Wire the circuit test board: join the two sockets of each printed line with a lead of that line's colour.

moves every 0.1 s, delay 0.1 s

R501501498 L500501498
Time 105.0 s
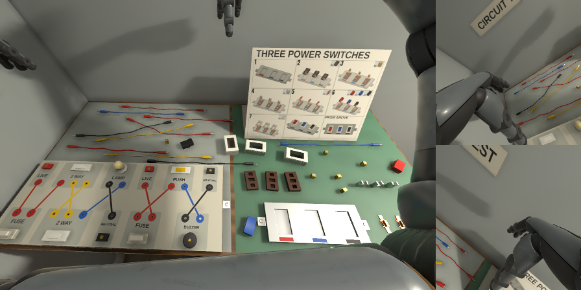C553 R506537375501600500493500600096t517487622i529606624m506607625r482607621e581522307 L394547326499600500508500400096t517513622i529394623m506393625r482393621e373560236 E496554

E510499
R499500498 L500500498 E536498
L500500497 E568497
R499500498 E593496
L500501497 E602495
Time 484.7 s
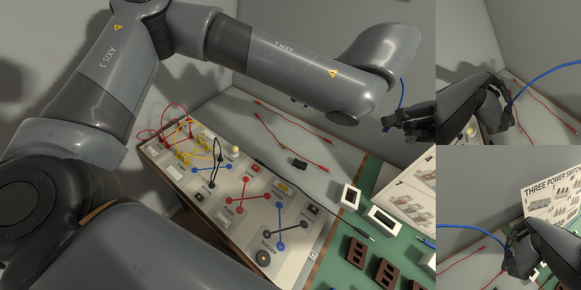C552 R603571322473582550593536491000t518534608i525555609m506545563r486543556e624550217 L563573345533593516551497414000t517466608i525445609m506455564r486457556e470523332 E528552

L499500498499499499500
L499500499
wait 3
L498500498
L497500498e502499499
hold
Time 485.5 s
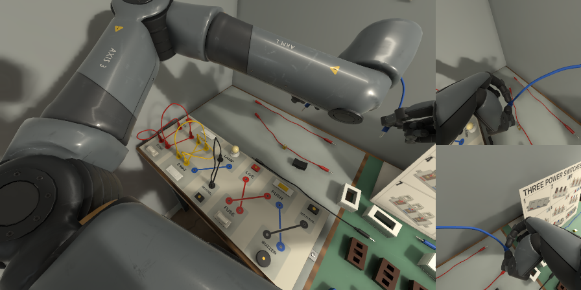C552 R603571322474582550593536490000t518534608i525555609m506545563r486543556e624550218 L563573345534593515553495415000t517466608i525445609m506455564r486457556e470523332 E528552

hold
hold
hold
B500500502
B499500507
B497500516
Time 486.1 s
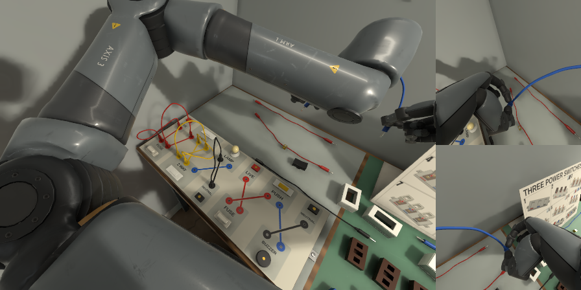C552 R603571322474582550593536490000t518534608i525555609m506545563r486543556e624550217 L563572345534593515553495415000t517466608i525445609m506455564r486457556e470522331 E528552

B496500526
L497500499 B495500533
R498500499 B494500540
B493500546
R499500499 B492500553
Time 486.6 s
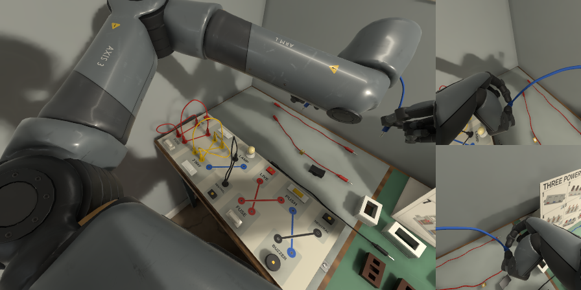C552 R602571322474582550593536490000t518534608i525555609m506545563r486543556e624550215 L562573345534593515553495415000t517466608i525445609m506455564r486457556e472522332 E528552

R498500499501500500500 L498500499 B491500559
B490500564
B489500569
B489499573
B489499575
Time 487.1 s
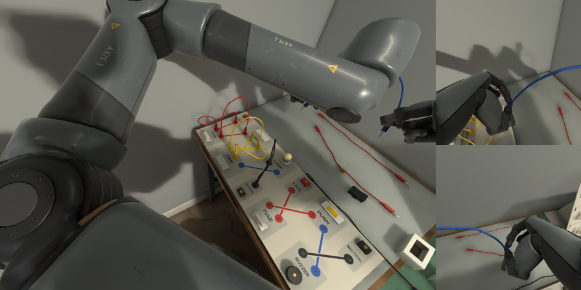C552 R602571322473582551593536490000t518534608i525555609m506545563r486543556e624550214 L562572345534593515553495415000t517466608i525445609m506455564r486457556e473522332 E528552

L499501499500499500500 B488499577
R499500499 B487499577
B487499576
Rt500505498 L497501499 B485499580
B487499578
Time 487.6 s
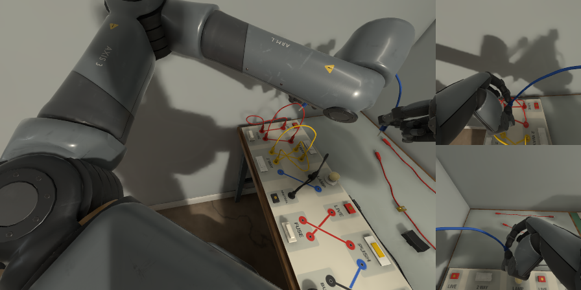C551 R600572324473581551592537490000t518534608i525555609m506545563r486543556e619551219 L560573346533593516553496415000t517466608i525445609m506455564r486457556e467523336 E528552

B490499579
B491499578
B491499572
B491499566
B492499561
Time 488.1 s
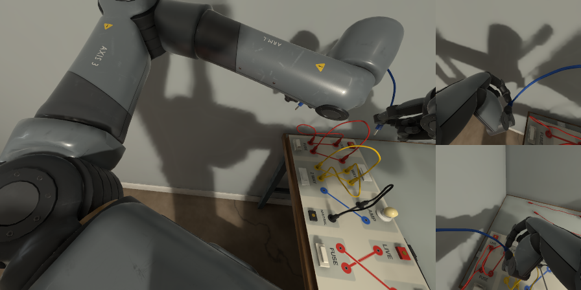C551 R598572325473582551593536490000t517534608i525555609m506545563r486543556e619551221 L558573347534593515553495416000t517466608i525445609m506455564r486457556e464523336 E528552

B493499556
B494499549
R499501499 L500501499 B494499542
B495499534
R499500498 B497499525
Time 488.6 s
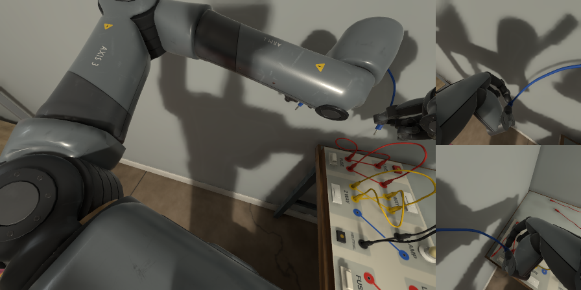C551 R598572324474582551593536490000t517534608i525555609m506545563r486543556e620551222 L558573347534593515553495416000t517466608i525445609m506455564r486457556e463523335 E528552

B498499516
R499501500 L499501500 B499499509
L499501499500501500500 B498499499
B494499484
L498500499 B488499466
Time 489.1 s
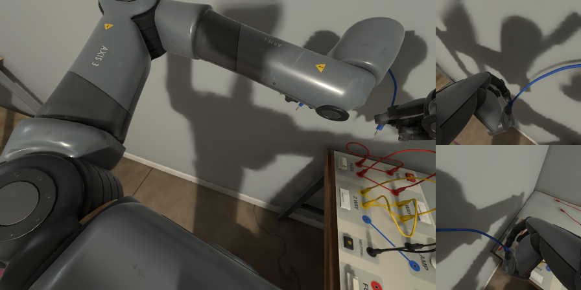C551 R598572324473582551593536490000t517534608i525555609m506545563r486543556e619551223 L558573346534593515553495415000t517466608i525445609m506455564r486457556e461523334 E528552

R498499497 L499499497 B482500447
R499499495500501500500 B477501433
L499499496 B475501424
B474502420
B474502421
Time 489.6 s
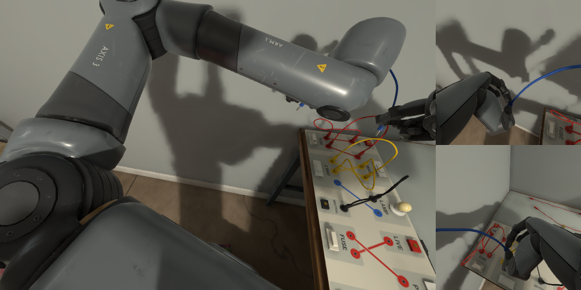C551 R599572324474582551593536489000t517534608i525555609m506545563r486543556e620551228 L559573346534593515552495415000t517466608i525445609m506455564r486457556e459523335 E528552

B476502427
B479502439
B485502455
B491501474
R497502504 L497502504
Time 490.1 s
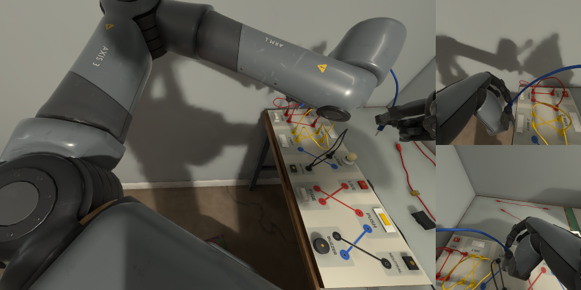C551 R599572324474582551593536490000t517534608i525555609m506545563r486543556e620551226 L559573347534593516553495415000t517466608i525445609m506455564r486457556e461523336 E528552

R496502505 L496502504
hold
hold
hold
hold
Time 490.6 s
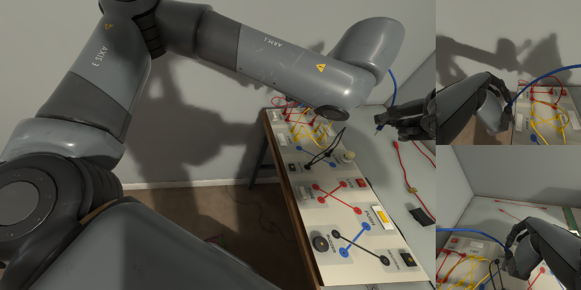C551 R599572324474582551593536489000t517534608i525555609m506545563r486543556e620551223 L559573347534593515553495415000t517466608i525445609m506455564r486457556e461523334 E528552

hold
hold
R499501500501496500500 L498501499502502497500
R501502501503491500500 L499502498504504494500
R504505504504487501500 L501505498505505492500
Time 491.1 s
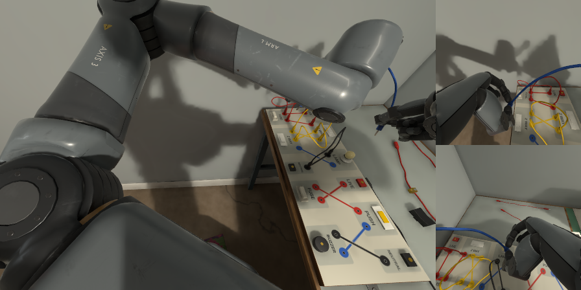C551 R599572324472581551593536494000t517534608i525555609m506545563r486543556e619551222 L559573346537592516551495414000t517466608i525445609m506455564r486457556e460523334 E528552

R507508509504485501500 L503507498506505491500
R510513513503484502500 L506510498506505490500
R512517516503483502500t501506497 L507513498505504490500
R513521518504483502500t502507497i500494497 L508514497504503491500
R513524519504484502500t502508496i500493496 L509515496503503491500
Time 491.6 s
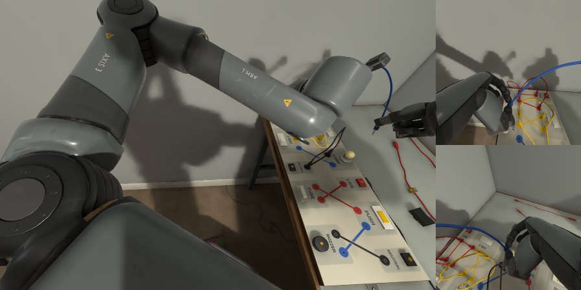C551 R604578331455577545589538524000t517534608i525555609m506545563r486543556e620554216 L563577346553582522542496410000t517466608i525445609m506455564r486457556e457528336 E528552

R514527520504484502500t502509496i499492495 L509518496503502492500
R513529522503483503500t502510495i499490494 L507520496503501492500e522528502
R512531522503483503500t502511495 L506520497502500493500e521535502
R510532522503484503500 L505521498501498493500e522535500
R508532520502484503500 L504522498500497493500t501496498e522535499
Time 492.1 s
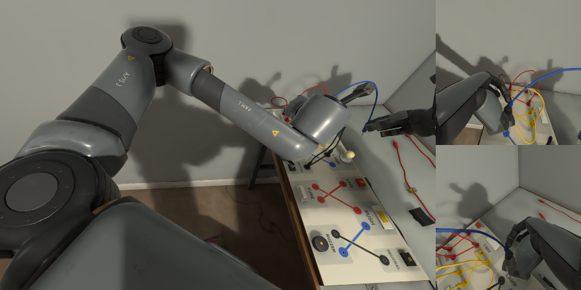C551 R612593342439572533575540553000t516534607i525555609m506545563r486543556e619562220 L569587344564573524540495409000t517466608i525445609m506455564r486457556e459540338 E528552

R507530518502484503500 L503523498500497494500e522536496
R505528516502483504500 L502523498499496495500e520541494
R503523514502483504500 L501523498499494495500e520544491
R500520510502484504500 L499525499499493496500t501495498e520545488
R499513507502485504500 L498525499498492497500e520543485
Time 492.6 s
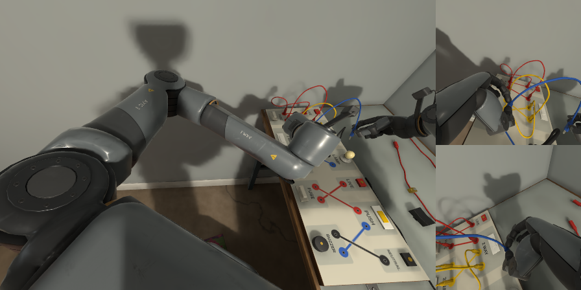C551 R616608351427567514552542574000t516535607i525555609m506545563r486543556e614569234 L571599343569566529547489413000t517466608i525445609m506455564r486457556e462560337 E528552

R498507502502489503500 L497523499498492497500e520537484
R497502499501493501500 L497520499498492498500t501494498e520530484
Rt503509496i499491494 L498512499e519518488
Rt503505497i500494496
Rt503504498i500495497 L498501500
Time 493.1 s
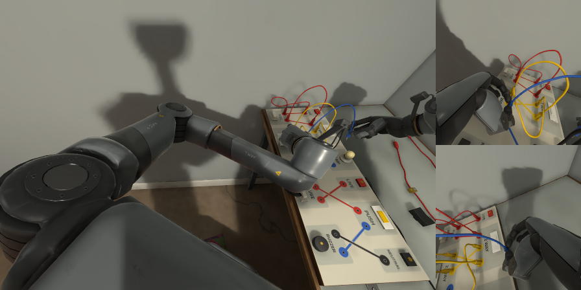C551 R616611352423563504539542582000t516535607i525555609m506545563r486543556e611571242 L571609343567565535557485419000t517466608i525445609m506455564r486457556e464578331 E528552

hold
Rt501505498
R498499499500500500500
L498500500
L497500501
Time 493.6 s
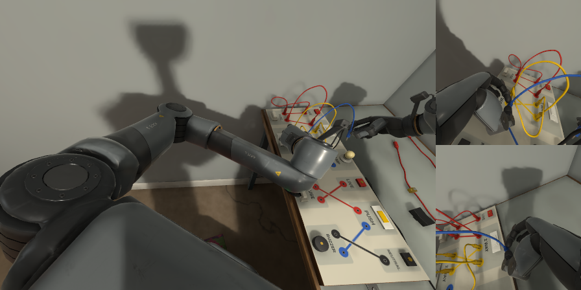C551 R616610352423563504539542582000t517534608i525555609m506545563r486543556e611571243 L571609343567565535557485419000t517466608i525445609m506455564r486457556e464579331 E528552

hold
hold
hold
R498500498 L499503499
L499506499e515507493
L498507498e514511491
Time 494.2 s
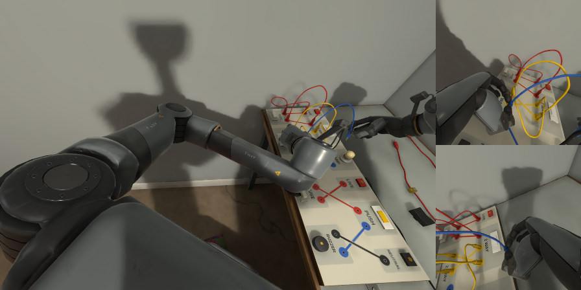C551 R616611352423563503539542582000t517534608i525555609m506545563r486543556e611571243 L571609343567565535557485419000t517466608i525445609m506455564r486457556e464579331 E528552

L498506498e514510491
hold
L498502500
hold
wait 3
L500504499t501493497i499506497
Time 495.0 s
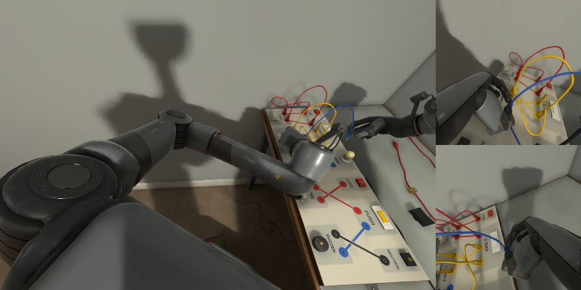C551 R616611352423563504539542582000t517534608i525555609m506545563r486543556e611571243 L571611343567565535557485419000t517466608i525445609m506455564r486457556e464583329 E528552

L501508498499500499500e516508491
L499508498e514512490
L496506499e512510491
L496504500500500500500e513507492
L497504500499500502500e516506492
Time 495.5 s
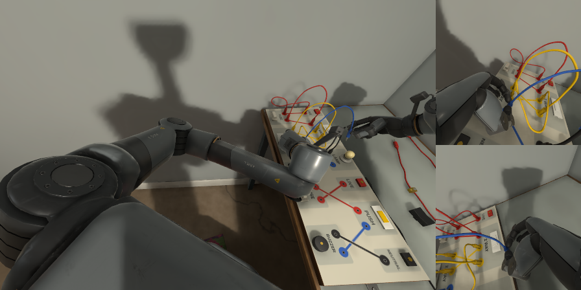C551 R616611352423563503539543582000t517534608i525555609m506545563r486543556e611571243 L571614342567565534557484419000t516466608i525445609m506455564r486457556e463587326 E528552

L498502500497500507500e522505491
L498500499495500512500e527504489
L498500499496500509500
hold
hold
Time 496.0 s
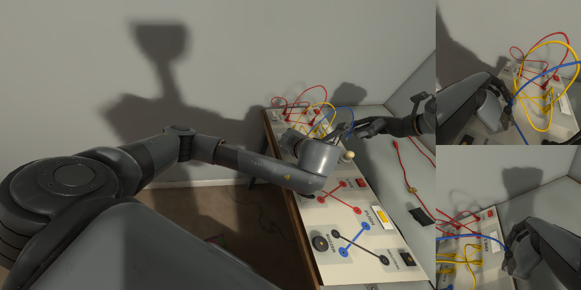C551 R616611352423563504539542582000t517534608i525555609m506545563r486543556e611571243 L570615342558576530559487420000t516466608i525445609m506455564r486457556e467591323 E528552

hold
hold
L498501499
hold
hold
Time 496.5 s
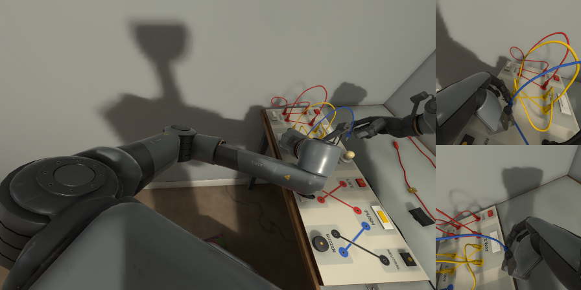C551 R616611352423563504539542582000t517534608i525555609m506545563r486543556e611571243 L570615342558575530559487420000t516466608i525445609m506455564r486457556e467591323 E528552

hold
hold
hold
L498502501501500499500t502492497i499508495e514501495
L498504501501500498500t503489495i499511493e513505492
L498505500t503487493i499513491e513506491
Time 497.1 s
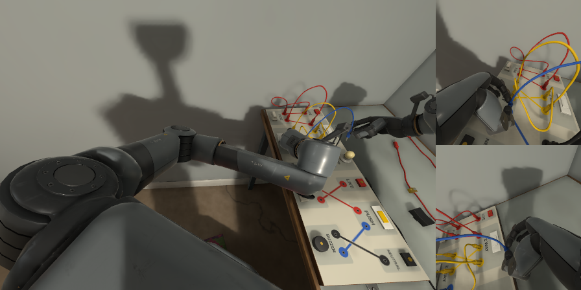C551 R616611352423563504539542582000t517534608i525555609m506545563r486543556e611571243 L570615342559575531559487420000t516466608i525445609m506455564r486457556e467592323 E528552

L498506500t504484491i499514490e514504492
Lt504481489i499516488e515501494
Lt504479488i498518487
Lt505477486i499520485
Lt505474484i498522483
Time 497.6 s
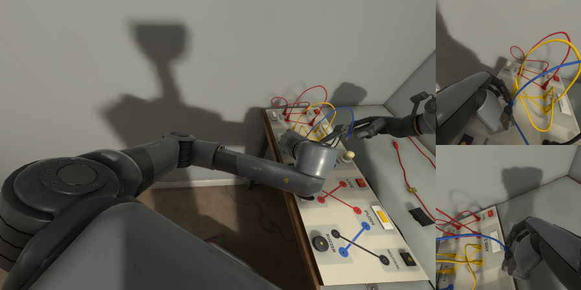C551 R616611352423563504539542582000t517534608i525555609m506545563r486543556e611571243 L570616342560574531559487420000t517466608i525446609m506455564r486457556e466595321 E528552

hold
L498505500e515500495
Lt506474483e515503493
hold
L498503501
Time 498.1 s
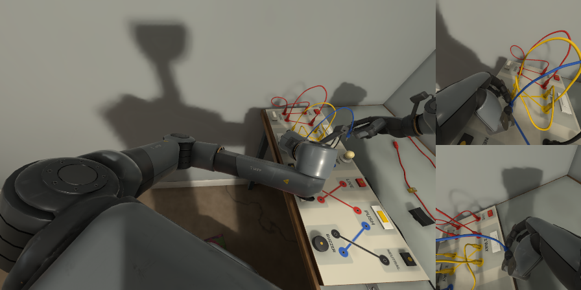C551 R616611352423563504539542582000t517534608i525555609m506545563r486543556e611571243 L570617342560574531559487420000t516466609i525446609m506455564r486457556e466596319 E528552

hold
hold
L498501501t505480488i499517488e515499495
L498500501t501493496i499506496e516501493
L498499500499500502500t500501500i500499500e518501492
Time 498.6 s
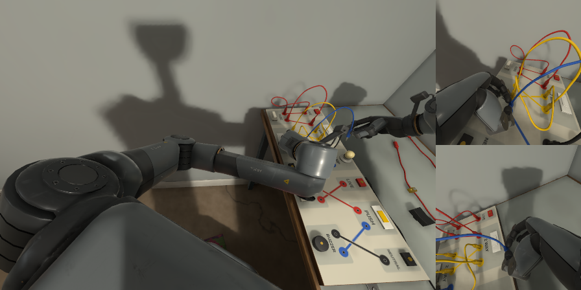C551 R616610352423563504539542582000t517534608i525555609m506545563r486543556e611571243 L571617342559574531559487420000t516466609i525446609m506455564r486457556e466597319 E528552

L498498500499500504500t500502500e521499493
L499496500497500508500t500503500i500498500
L500494500495500513500t500503500i500497500
L500493500494500515500t501504500i501493500m500501502r500501502
L499494500494500514500t501501500m500500506r500501505
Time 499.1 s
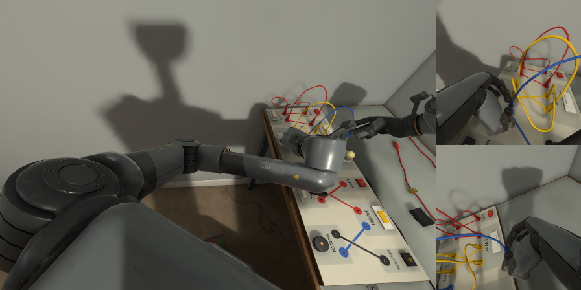C551 R616610352423563504539542582000t517534608i525555609m506545563r486543556e611571243 L571615342549583527560490421003t516469609i525444609m506455564r486457556e472597317 E528552

L500494500494500513500t501500499i500497500m500500506r500502506e532475503
L501494498494501513500t500499499m500500506r500501506e529448521
L498494500495500513500m500500505r500501505e527436525
L496494503495499514500t500499500m500501504e529441514
L497496502495500511500r500500502e527460502
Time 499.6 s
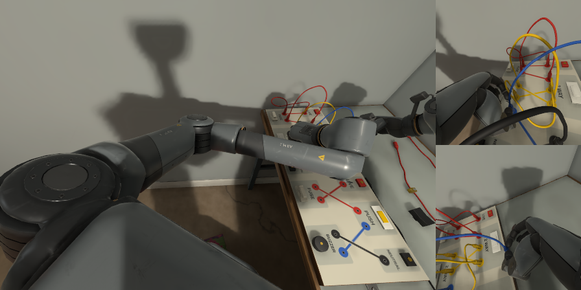C551 R616611352423563504539542582000t517534608i525555609m506545563r486543556e611571243 L571612342526595518561497421006t517470608i525439609m506456572r487460565e481579325 E528552

L498497500e521480496
Lm500500501
hold
hold
hold
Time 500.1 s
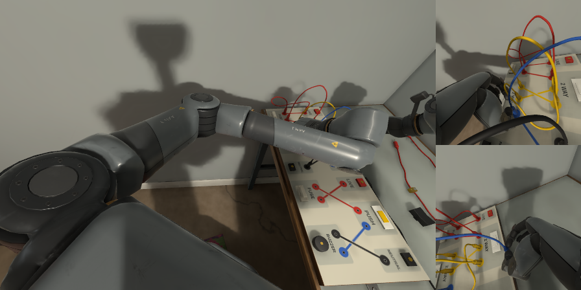C551 R616610352423563504539542582000t517534608i525555609m506545563r486543556e611571243 L570611342517598513562500421005t517469608i525439609m506457575r487460566e484569328 E528552

hold
L497502499
hold
hold
hold
L500501499t501497500i500503500
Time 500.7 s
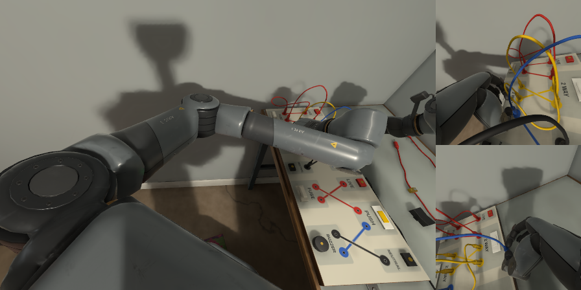C551 R616610352423563504539542582000t517534608i525555609m506545563r486543556e611571243 L570611342517598513562500421005t517469608i525439609m506457575r487460566e483569328 E528552

L501502499t500495500i499505500
Li499505500
L499501500t500496500i500505500
L498501500t500497500i499505500
Lt500497500i499505500
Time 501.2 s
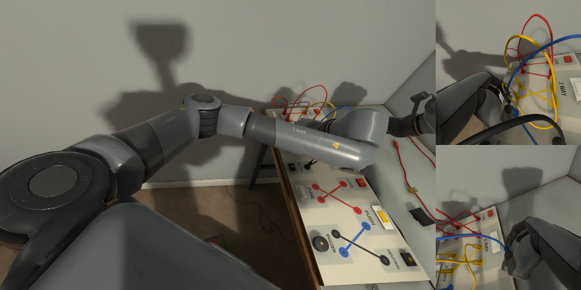C551 R616610352423563504539542582000t517534608i525555609m506545563r486543556e611571243 L571611342517598513562500421000t517464608i525445609m506457575r487460566e484569327 E528552

L497503499t500496500i499505499
L498505499t500495499i499505498
L498508500t501495497i500505497
L498511500t503486492i499513491m500500497r500500498
L498513500t505478485i499520484r500500497
